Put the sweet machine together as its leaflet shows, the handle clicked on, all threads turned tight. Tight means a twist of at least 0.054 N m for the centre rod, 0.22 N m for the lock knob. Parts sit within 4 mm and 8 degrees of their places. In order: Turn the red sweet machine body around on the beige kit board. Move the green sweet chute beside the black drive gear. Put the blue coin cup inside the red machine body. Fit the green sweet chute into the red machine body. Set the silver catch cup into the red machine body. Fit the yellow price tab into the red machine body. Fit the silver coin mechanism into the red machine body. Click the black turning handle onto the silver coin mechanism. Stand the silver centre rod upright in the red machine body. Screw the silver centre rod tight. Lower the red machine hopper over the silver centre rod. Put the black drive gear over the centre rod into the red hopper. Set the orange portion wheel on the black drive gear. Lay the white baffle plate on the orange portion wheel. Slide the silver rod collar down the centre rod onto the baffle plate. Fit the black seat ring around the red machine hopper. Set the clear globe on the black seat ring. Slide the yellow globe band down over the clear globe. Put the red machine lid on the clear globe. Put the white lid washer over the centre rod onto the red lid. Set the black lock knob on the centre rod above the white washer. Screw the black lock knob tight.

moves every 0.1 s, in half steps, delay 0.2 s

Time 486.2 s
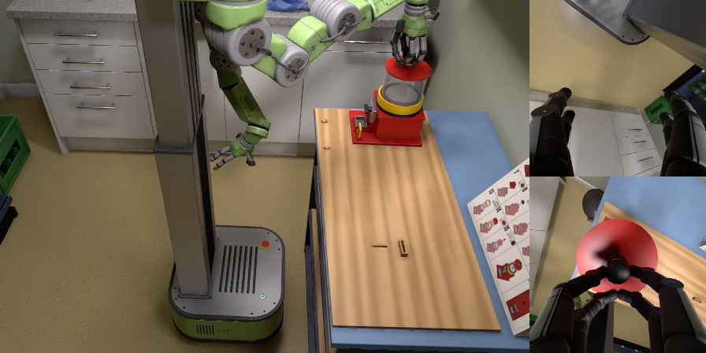C544 R608696586504600499546498411025t518480647i518521646m482506642r482493642e543641541 L469829613457587525419475447126t518574647i518426647m482426647r482574647e470702599

Re506554503
hold
hold
R495498494500498498500t500510496i500486495m500498499r500503499e500510500
R497498494500492498500t500504499i500495499m500499500r500501500e500518500
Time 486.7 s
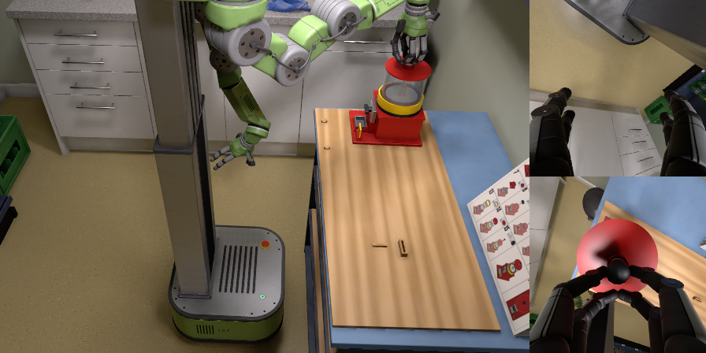C544 R608696586503600499547498411025t518480647i518521646m482506642r482493642e544641541 L469829613457587525419475448126t518574647i518426647m482426647r482574647e470702599

R499498492500466500500t500499500i500501500m500501500r500499500
R503498488500438500500t500499500m500501500
R507500485500412500500t500499500i500502500m500502500r500498500
R513500487502394500500t500498500i500502500m500503500r500497500
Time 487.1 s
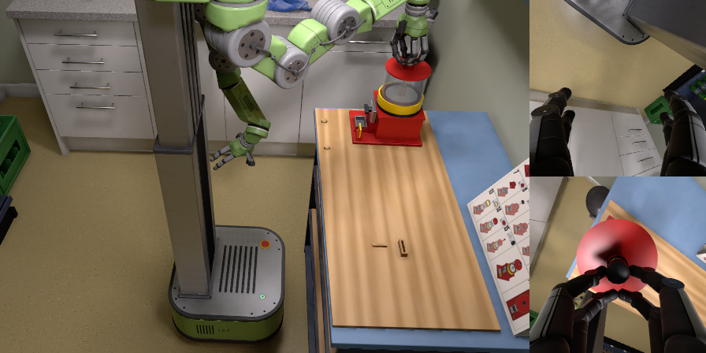C544 R608696584503600500572498430030t518478647i518523647m482507642r482492642e544644540 L469829613457587525419475448126t518574647i518426647m482426647r482574647e469703599

R515498491502388500500t500495499i500505499m500509501r500491501
R516498495500386500500t500491499i500509500m500518503r500483503
R516498499500384500500t500493500i500507500m500518504r500483504
R516498503500384500500t500496500i500503500m500514503r500486503
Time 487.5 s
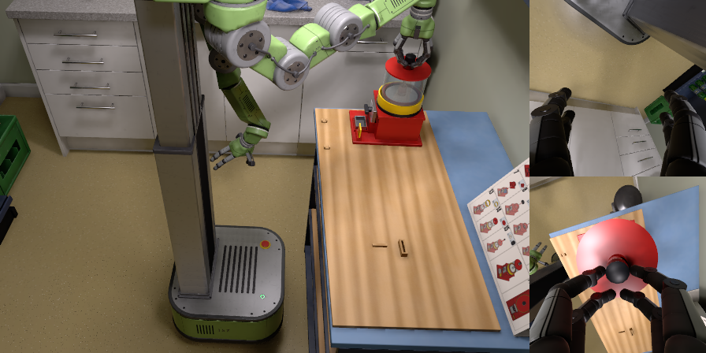C544 R612696583502600503600498505042t518471647i518529646m482519644r482481644e547648539 L469829613457587525419475448126t518574647i518426647m482426647r482574647e469703599

R514498505502384500500m500508502
R513498507502384500500r500496501
R511498511502384500500
R507498513502386500500m500501500r500498500
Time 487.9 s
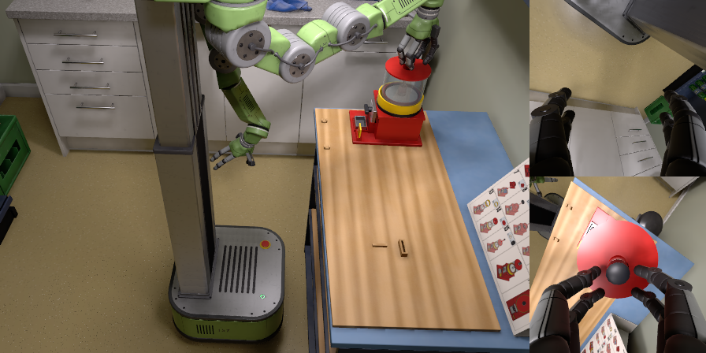C544 R615696584499600504570498571046t518469647i518531646m482529647r482471646e552647541 L469829613457587525419475448126t518574647i518426647m482426647r482574647e469703599

R503498516502386498500m500501500r500499500
R499498516502386498500
R495498516500386500500
R491496517500384500500
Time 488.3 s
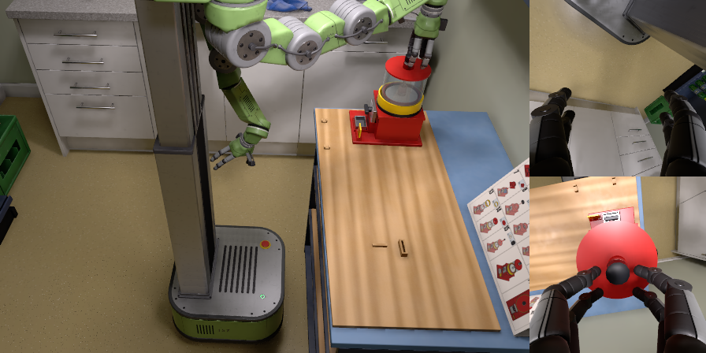C544 R616696588496600502484497599046t518469647i518531646m482530647r482470647e555644544 L469829613457587525419475448126t518574647i518426647m482426647r482574647e469703599

R487496515502384500500
R485498511502386500500
R483498508502386498500
R480498504502386498500
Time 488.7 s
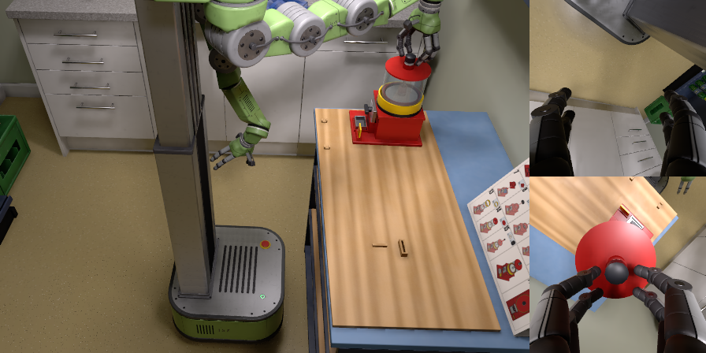C544 R614696592496600499416497554046t518469647i518531646m482530647r482470647e555641547 L469829613457587525419475448126t518574647i518426647m482426647r482574647e469703599

R476500502500384500500
R478498498500386500500t500503500i500498500m500497500r500503500
R482498496500402500500t500509500i500492500m500491500r500508500
R485500493500422500500t500512500i500488500m500488500r500512500
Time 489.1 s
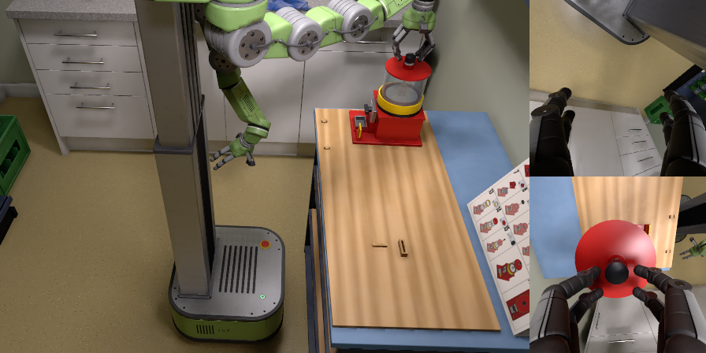C544 R611696592498600497403497475043t518470647i518530646m482529647r482471647e552649549 L469829613457587525419475448126t518574647i518426647m482426647r482574647e469703599

R489498493500454500500t500512500i500488500m500488500r500512500
Rt500512500i500488500m500488500r500512500
Rt500504498i500498499m500498499r500502499
Rt500508496i500491496m500494497r500506497
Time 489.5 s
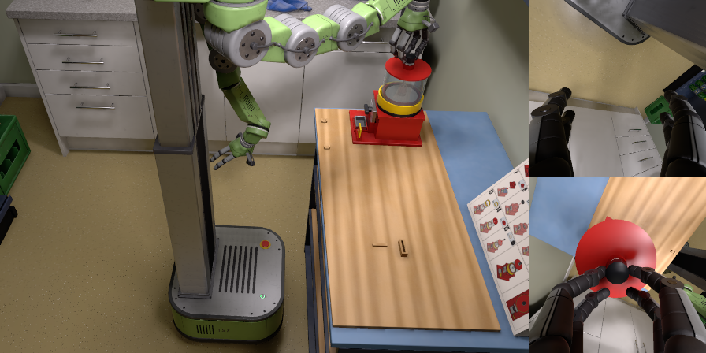C544 R609696592499600496414498449027t518479648i518521647m482517647r482483647e550653548 L469829613457587525419475448126t518574647i518426647m482426647r482574647e469703599

R496502498500506500500t500512494i500483493m500489494r500511494
R500500500500532500500t500515494i500482493m500486494r500513494
R506498499500562500500t500515495i500481494r500511496
R512498501500590500500r500505498
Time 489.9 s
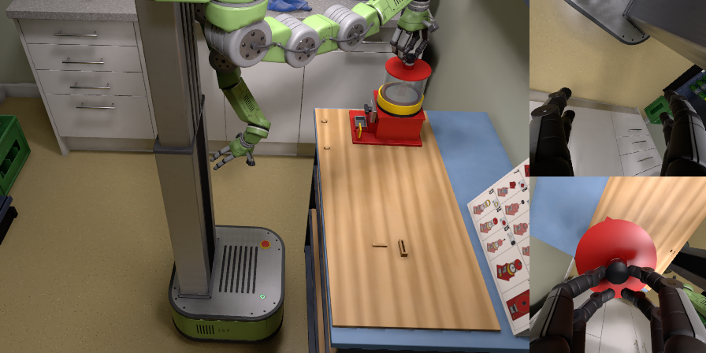C544 R610696592499600496410497457025t518479647i518520646m482507642r482493642e551652549 L469829613457587525419475448126t518574647i518426647m482426647r482574647e469703599

R514498499500608500500
R516498495500616500500i500482493
R515498491500618500500
R513498487500618500500e509480489
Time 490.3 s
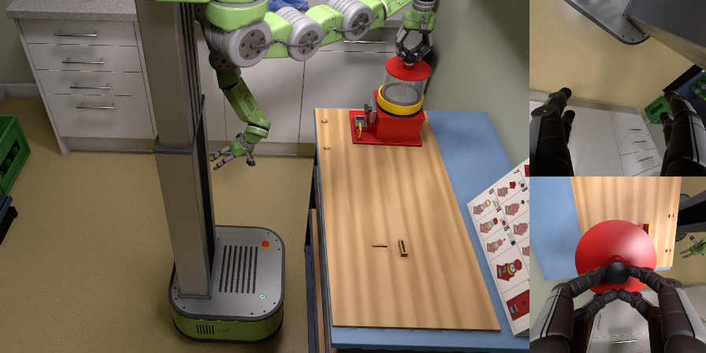C544 R613696592496600498404497528025t518479647i518520646m482506642r482493642e553643548 L469829613457587525419475448126t518574647i518426647m482426647r482574647e469703599

R511498483500618498500
R506498481500618498500
R504498480500616500500
R500498478500616500500
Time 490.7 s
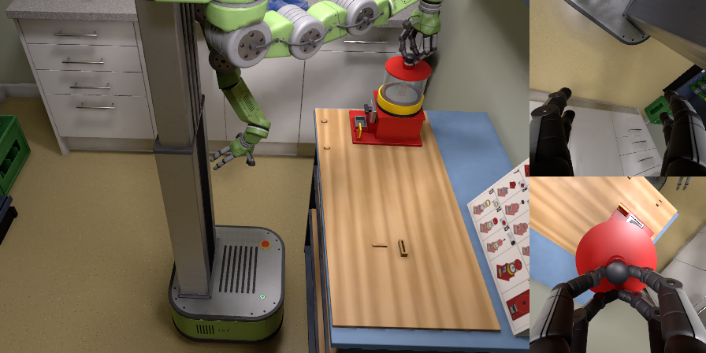C544 R616696589496600501468498595025t518480647i518520646m482506642r482493642e555641546 L469829613457587525419475448126t518574647i518426647m482426647r482574647e469703599

R494498478500618500500e490510483
R490498479500618500500e486524483
R488500479500616500500e485524485
R484500481500618500500e483524488
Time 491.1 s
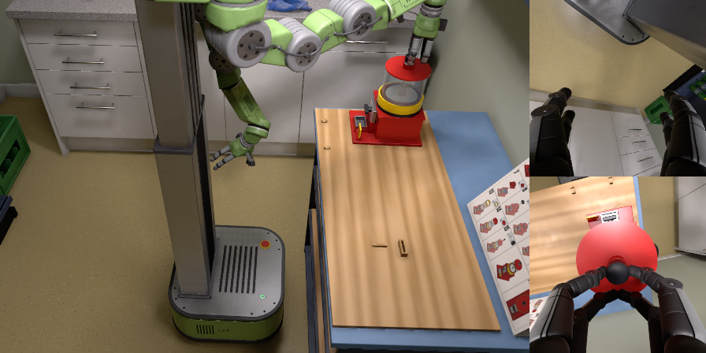C544 R616696586498600504540498591025t518480647i518520646m482506642r482493642e553643542 L469829613457587525419475448126t518574647i518426647m482426647r482574647e469703599

R481498486500618500500e481516490
R479498490498618502500e481516494
R479498494498616502500e484510497 Le498500500
R480498498500616500500e482510500
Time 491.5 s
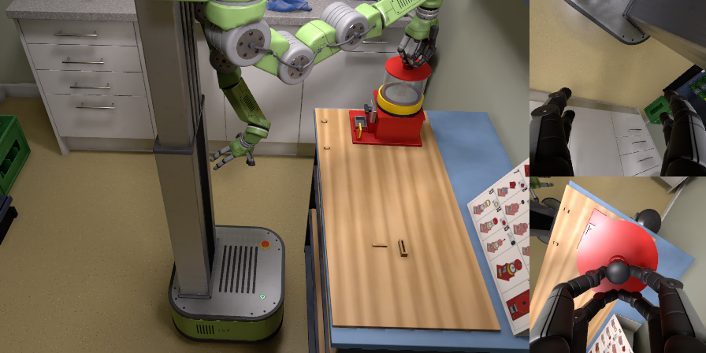C544 R613696583501600503596498530025t518481647i518521646m482506642r482493642e549648539 L469829613457587525419475447126t518574647i518426647m482426647r482574647e470702599

R478498500500616500500e484508501
R478500504500618500500e486500505 Le500500500
R483500508498616500500e491498509
R487498509498600500500e495492511 Le498500500
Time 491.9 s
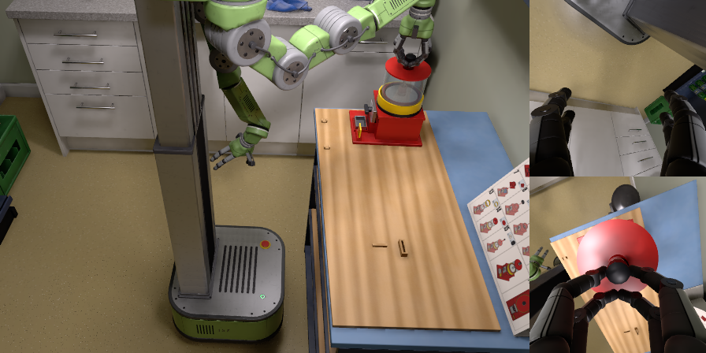C544 R609696584503600501585498448025t518480647i518521646m482506642r482493642e545649540 L469829613457587525419475447126t518574647i518426647m482426647r482574647e470702599

R489498507500580500500e499494508
R492498503500548500500t500511496i500483494m500498499r500502499
Rt500510496i500485495m500499500r500500501
Rt500512496i500483494m500498499r500502499
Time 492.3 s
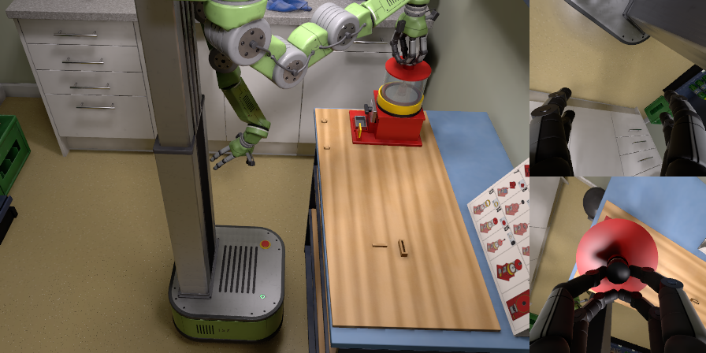C544 R607696586503600499542497409025t518480647i518521646m482506642r482493642e544648541 L469829613457587525419475448126t518574647i518426647m482426647r482574647e469703599

Rt501513495i500481493m500496498r500504498
Rt500511496i500485495m500496498r500504498
R498498496500498500500t500504499i500495499m500499500r500501500
R498498496500490500500t500499500i500501500m500501500r500499501
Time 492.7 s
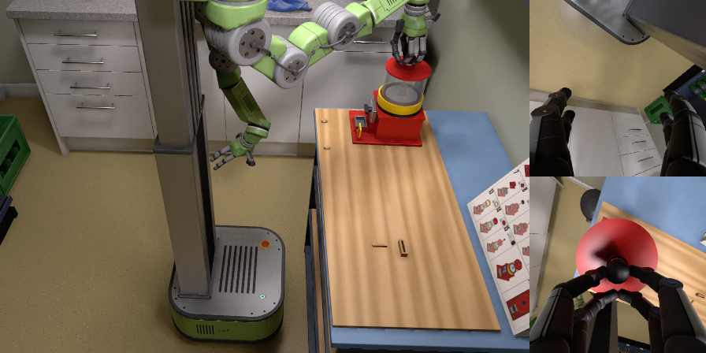C544 R607696586503600499542497409025t518480647i518521646m482506642r482493642e544648541 L469829613457587525419475448126t518574647i518426647m482426647r482574647e469703599

R499500492502466500500t500499500i500502500m500502501r500498501
R503500488502436500500t500498500i500502500m500502500r500497500
R507498485500408500500t500498500i500502500m500503500r500497500
R513498487500390500500t500495500i500505500m500509501r500491501e516522495
